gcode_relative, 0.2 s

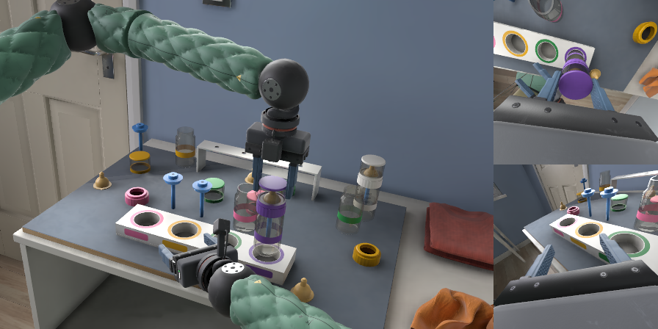R 573 -1 75, 26 94 -22, 96 -27 0, 86. L 707 -98 203, 0 0 -100, 41 -91 0, 55. Base. Camera 63 -633 675, 65 61 -45, 71 -70 6

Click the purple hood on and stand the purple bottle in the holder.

T1 G91 G1 X-0.4 Y0.1 Z0.2
T2 G91 G1 X0.3 Y-0.4 Z-0.7 A0.0 B0.0 C0.0 S45.0
